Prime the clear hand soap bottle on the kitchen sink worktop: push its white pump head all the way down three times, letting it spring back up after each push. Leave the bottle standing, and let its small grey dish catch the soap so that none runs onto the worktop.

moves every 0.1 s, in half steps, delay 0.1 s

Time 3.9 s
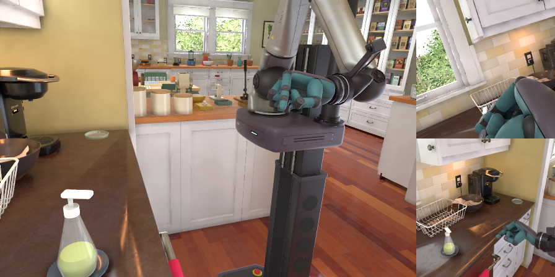C518 R531530377447543427416464540000t521544580i518547624m506543574r490540566l478538560e559450454

R355544492515506482500
R355542492515506482500e462504490
R353542493515508482500e462508485
R354542490515508482500
R352542491515508482500
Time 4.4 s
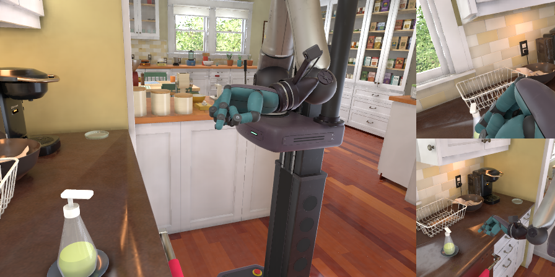C518 R505538375449555434414470541000t521544580i518547624m506543574r490540566l478538560e553450452

R354542490513506484500
R352542491513506484500
R352542491513506484500
R359542491514506485500
R368540492514506485500
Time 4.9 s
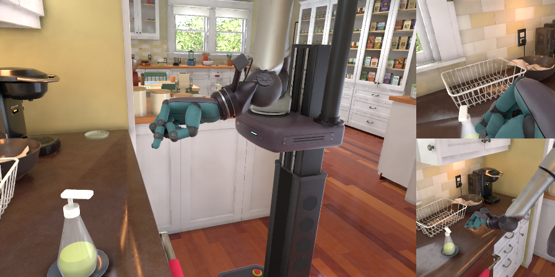C518 R477547373453566442413476542000t521544580i518547624m506543574r490540566l478538560e543454447

R388532493511506488500
R409524495509504489500
R438516499
R466508500
hold
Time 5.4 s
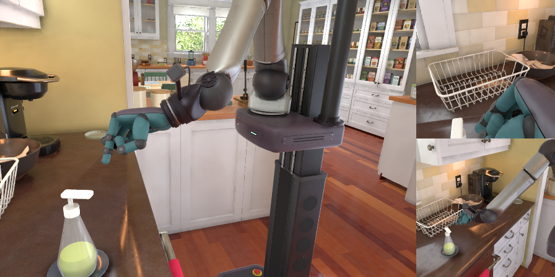C518 R456554372457574448412480544000t521544580i518547624m506543574r490540566l478538560e533459442

hold
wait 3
R502498503
R503496505
hold
hold
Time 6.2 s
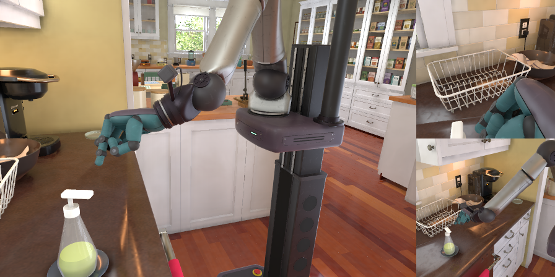C518 R454554372458575449412480544000t521544580i518547624m506543574r490540566l478538560e532460441

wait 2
R493502497
R485504489
R470508477500502500500
R459512465
R454516462e476538463
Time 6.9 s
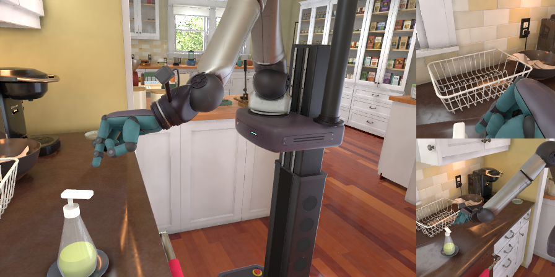C518 R451555370457575449412480544000t521544580i518547624m506543574r490540566l478538560e529462439

R454518462
R465520471
R476522480
R489522491
R496522498
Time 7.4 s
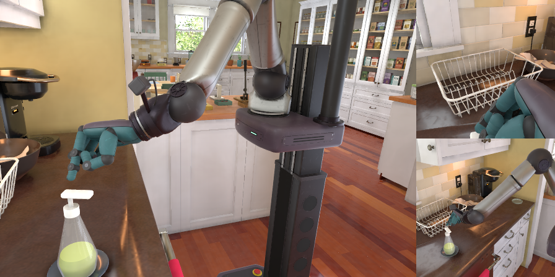C518 R444559363457575449413480544000t521544580i518547624m506543574r490540566l478538560e526468434

R498522501
R501522502
R501520502
R502522503
R502524503
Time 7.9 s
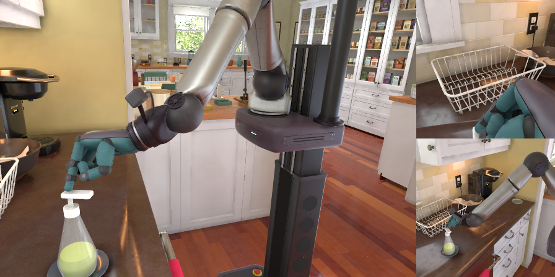C518 R443563363457575449413480544000t521544580i518547624m506543574r490540566l478538560e525470431

R502526503
R501526502i499502501
R502526503
R502522503
hold
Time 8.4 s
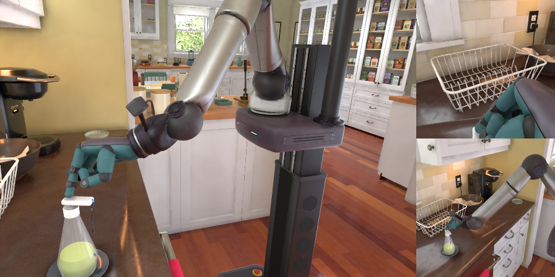C518 R443566363456574449413479545000t521544580i518547624m506543574r490540566l478538560e524473430

hold
hold
hold
R503506500i499502501
R504492502
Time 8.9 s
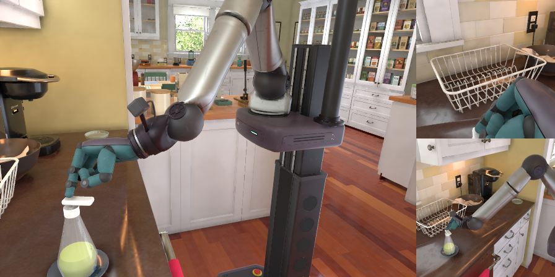C518 R443566363456574449413479545000t521544580i518546624m506543574r490540566l478538560e524473429

R501478502i498503501
R501466504
R502470503
R502478503
R502494503i499501500
